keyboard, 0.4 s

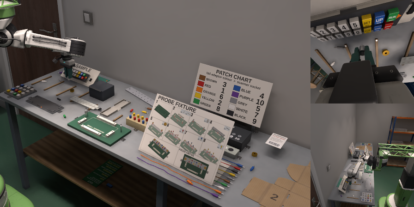R -554 1011 2160, 0 100 1, 81 0 -59, 18. Base. Camera 1079, 1 49 87, 100 -3 0

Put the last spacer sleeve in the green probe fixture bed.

> r53 x10
